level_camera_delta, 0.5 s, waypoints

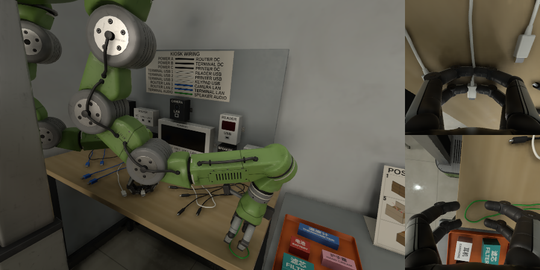R 121 428 468, -27 96 11, 36 -1 93, 40, tips 18 -28 131, 18 28 131, -18 28 131, -18 -28 130. L -228 490 754, 2 100 -4, 93 0 37, 0, tips 18 7 129, 18 -4 128, -18 -14 129, -18 14 129. Base. Camera 1336, 2 28 96, 100 -6 0

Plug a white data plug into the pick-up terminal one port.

R500500500500500500501t500500500i500500500m500500500r500500500 L499457500500500500500t500482485i500527477m500529478r500471477 B500500500
